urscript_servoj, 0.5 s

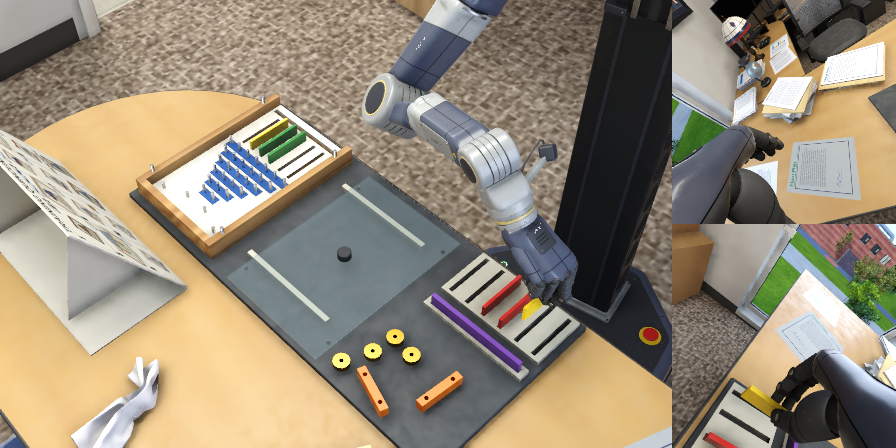R joints 23 37 -70 101 50 -74 -20, 383 64 115, 1 3 -100, 21 98 3, 1, tips 15 40 125, 23 56 125, 6 56 125, -10 41 58, -21 40 52. L joints 74 82 -32 115 83 -115 29, 371 335 413, 0 0 -100, -100 0 0, 96, tips 15 12 123, 21 -106 124, 4 -106 125, -13 -107 122, -28 -104 102. Torso joints 554. Base. Camera 1179 297 1189, -52 -40 -76, -58 82 -4
servoj([0.4071, 0.6447, -1.2226, 1.7711, 0.8787, -1.2956, -0.3473]) # right
rq_move(252) # right
set_thumb([0.015, 0.040, 0.125]) # right
set_index([0.023, 0.056, 0.125]) # right
set_middle([0.006, 0.056, 0.125]) # right
set_ring([-0.010, 0.041, 0.058]) # right
set_little([-0.021, 0.040, 0.052]) # right
servoj([1.2875, 1.4278, -0.5613, 2.0098, 1.4522, -2.0139, 0.5031]) # left
rq_move(0) # left
set_thumb([0.015, 0.012, 0.123]) # left
set_index([0.021, -0.106, 0.124]) # left
set_middle([0.004, -0.106, 0.125]) # left
set_ring([-0.013, -0.107, 0.122]) # left
set_little([-0.028, -0.104, 0.102]) # left
set_torso([0.554])
set_base([0.000, 0.000, 0.0000])

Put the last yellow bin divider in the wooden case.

servoj([0.9795, 0.5052, -1.3363, 1.9852, 1.0044, -1.5170, -0.6636]) # right
rq_move(255) # right
set_thumb([0.017, 0.054, 0.119]) # right
set_index([0.022, 0.050, 0.123]) # right
set_middle([0.005, 0.049, 0.122]) # right
set_ring([-0.010, 0.042, 0.057]) # right
set_little([-0.021, 0.041, 0.051]) # right
servoj([1.2873, 1.4284, -0.5612, 2.0078, 1.4519, -2.0138, 0.5018]) # left
set_base([0.000, 0.000, 0.0001])
